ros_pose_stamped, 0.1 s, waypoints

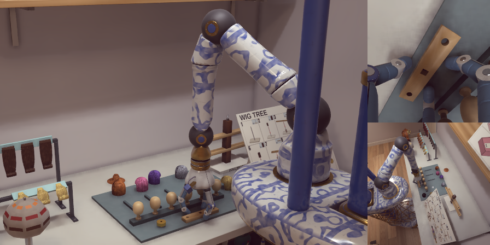R 342 135 25, 1 0 -100, 100 0 1, 52, tips 0 -34 147, 29 17 147, -30 17 147. Base. Camera -736 963 747, 78 -55 -30, -58 -82 1
pose: {position: {x: 0.3422, y: 0.1350, z: 0.0249}, orientation: {x: 0.706, y: 0.708, z: 0.001, w: 0.004}}
gripper: {position: 0.0520}
thumb: {thumb_x: 0.0000, thumb_y: -0.0340, thumb_z: 0.1467}
index: {index_x: 0.0292, index_y: 0.0169, index_z: 0.1467}
middle: {middle_x: -0.0296, middle_y: 0.0172, middle_z: 0.1468}
base: {forward: 0.0000, left: 0.0000, turn_left: 0.000}

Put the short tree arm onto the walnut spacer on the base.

pose: {position: {x: 0.3422, y: 0.1349, z: 0.0250}, orientation: {x: 0.704, y: 0.711, z: 0.000, w: 0.001}}
gripper: {position: 0.0430}
thumb: {thumb_x: 0.0000, thumb_y: -0.0290, thumb_z: 0.1467}
index: {index_x: 0.0242, index_y: 0.0139, index_z: 0.1467}
middle: {middle_x: -0.0246, middle_y: 0.0142, middle_z: 0.1468}
base: {forward: 0.0001, left: -0.0001, turn_left: -0.001}
